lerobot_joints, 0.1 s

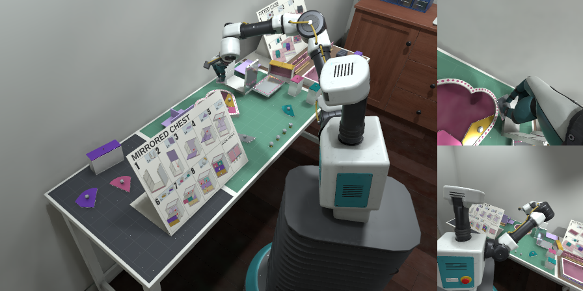R joints -12 134 84 -85 58 -123, 506 -520 114, -18 -16 -97, 67 -75 0, 2, tips 15 34 124, 16 59 125, 7 44 65, -10 42 58, -22 41 53. Torso joints 195. Base. Camera 325 794 997, 10 -71 -70, -99 -16 3
{"j1.pos": -12.4, "j2.pos": 134.1, "j3.pos": 83.7, "j4.pos": -85.2, "j5.pos": 57.6, "j6.pos": -122.8, "grip.pos": 2, "thumb_x.pos": 14.9, "thumb_y.pos": 34.4, "thumb_z.pos": 124.4, "index_x.pos": 15.8, "index_y.pos": 58.8, "index_z.pos": 125.4, "middle_x.pos": 6.6, "middle_y.pos": 44.2, "middle_z.pos": 65.0, "ring_x.pos": -10.2, "ring_y.pos": 42.2, "ring_z.pos": 58.2, "little_x.pos": -21.8, "little_y.pos": 40.9, "little_z.pos": 52.8, "t1.pos": 194.7, "forward.pos": 0.0, "left.pos": 0.0, "turn_left.pos": 0.0}

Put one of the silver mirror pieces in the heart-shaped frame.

{"j1.pos": -9.9, "j2.pos": 132.0, "j3.pos": 90.9, "j4.pos": -89.8, "j5.pos": 53.4, "j6.pos": -124.2, "grip.pos": 0, "thumb_x.pos": 16.3, "thumb_y.pos": 41.7, "thumb_z.pos": 122.6, "index_x.pos": 16.7, "index_y.pos": 52.4, "index_z.pos": 123.9, "middle_x.pos": 6.6, "middle_y.pos": 44.1, "middle_z.pos": 65.0, "ring_x.pos": -10.2, "ring_y.pos": 42.3, "ring_z.pos": 58.2, "little_x.pos": -21.5, "little_y.pos": 40.8, "little_z.pos": 52.9, "t1.pos": 194.7, "forward.pos": -0.1, "left.pos": -0.1, "turn_left.pos": 0.0}
